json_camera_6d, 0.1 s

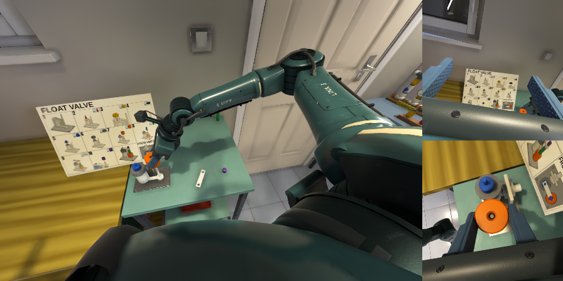R -196 58 492, -58 63 51, -16 -70 69, 44. L -435 6 -49, -13 -66 74, 99 -9 9, 110. Base. Head -30 45. Camera 534, 0 -70 -71
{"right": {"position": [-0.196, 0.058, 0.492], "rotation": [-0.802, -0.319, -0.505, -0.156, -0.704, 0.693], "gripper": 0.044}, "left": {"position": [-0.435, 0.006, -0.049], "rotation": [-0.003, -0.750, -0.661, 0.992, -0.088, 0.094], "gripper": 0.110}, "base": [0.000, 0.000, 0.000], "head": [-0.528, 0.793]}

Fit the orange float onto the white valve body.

{"right": {"position": [-0.195, 0.077, 0.510], "rotation": [-0.802, -0.319, -0.505, -0.156, -0.704, 0.693], "gripper": 0.039}, "left": {"position": [-0.435, 0.006, -0.049], "rotation": [-0.003, -0.750, -0.661, 0.992, -0.088, 0.095], "gripper": 0.110}, "base": [0.000, 0.000, 0.000], "head": [-0.526, 0.791]}
